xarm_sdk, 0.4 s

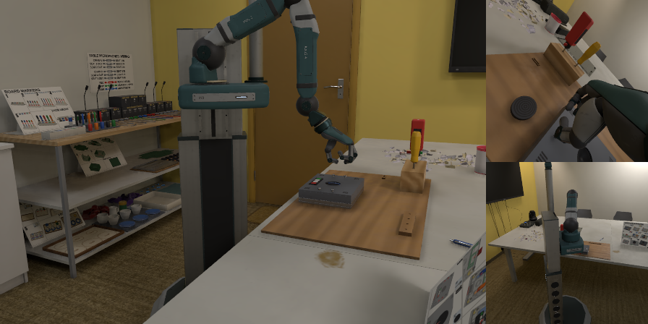R 180 442 89, 1 2 -100, 29 96 2, 8, tips 18 31 107, 18 63 108, 6 44 74. Base. Camera 1514 38 416, -97 5 -22, 5 100 -1
arm.set_servo_cartesian([180.5, 441.9, 89.2, 179.0, 0.2, 163.1])
arm.set_gripper_position(68)
arm.move_thumb(17.7, 30.7, 106.7)
arm.move_index(18.1, 63.1, 108.1)
arm.move_middle(6.4, 43.6, 73.9)
base.move(0.0, 0.0, 0.0)

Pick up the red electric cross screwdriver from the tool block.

arm.set_servo_cartesian([179.4, 444.4, 89.9, 179.0, 0.3, 163.5])
arm.set_gripper_position(69)
arm.move_thumb(17.7, 30.6, 106.7)
arm.move_index(18.1, 62.9, 108.1)
arm.move_middle(6.4, 43.7, 73.7)
